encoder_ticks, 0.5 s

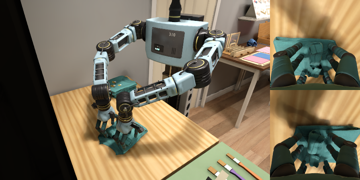R joints 74 9 -96 54 -92 76 44, 536 -47 44, -10 5 -99, -99 -3 10, 65, tips 18 -41 131, 19 41 131, -19 41 131, -19 -41 131. L joints 79 13 -104 59 95 -72 -133, 533 68 44, -9 -5 -99, 100 2 -10, 65, tips 18 41 131, 19 -41 131, -19 -40 131, -19 41 131. Torso joints 720. Base. Camera 976 472 651, -68 -54 -50, -63 78 0
2894,2151,956,2662,1004,2912,2543,65,18,-41,131,19,41,131,-19,41,131,-19,-41,131,2946,2193,861,2717,3133,1233,535,65,18,41,131,19,-41,131,-19,-40,131,-19,41,131,720,0,0,2048

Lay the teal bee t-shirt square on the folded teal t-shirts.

2906,2190,942,2752,965,2878,2602,65,18,-40,131,19,41,131,-19,41,131,-19,-40,131,2964,2224,844,2797,3090,1271,598,65,18,41,131,19,-41,131,-19,-41,131,-19,41,131,720,0,0,2048
